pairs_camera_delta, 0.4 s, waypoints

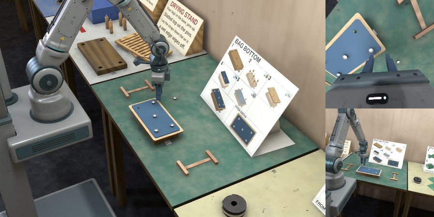R -15 -57 1756, 0 80 60, 10 -59 80, 34. Base. Camera 1090, 0 -80 -60

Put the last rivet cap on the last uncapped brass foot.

position x=+70 y=-18 z=+71 rotation rx=+0.1 ry=+0.0 rz=+0.0 | base forward=+0 left=+0 turn_left=+0.0
